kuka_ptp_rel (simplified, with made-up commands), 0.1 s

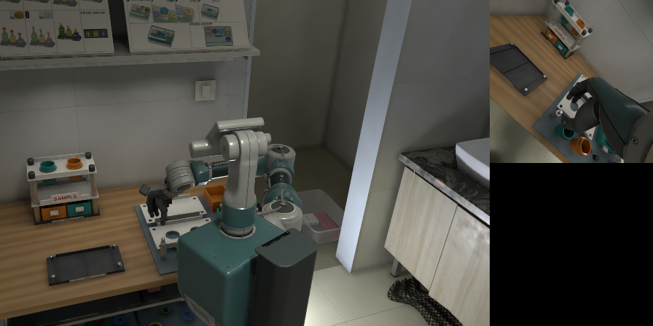R joints 89 50 -87 126 54 -88 84, 497 -109 199, 0 0 -100, 99 -14 0, 37, tips 15 20 124, 24 72 125, 7 72 125, -10 40 66, -21 39 60. Torso joints 686. Base. Camera -563 638 1092, 61 -64 -47, -70 -71 7

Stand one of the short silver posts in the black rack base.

PTP_REL {A1 -1.96, A2 0.50, A3 -0.88, A4 -0.78, A5 -2.44, A6 1.31, A7 0.52}
GRIP(34.5)
SET_middle({middle_x -0.2, middle_y -1.0, middle_z 0.0})
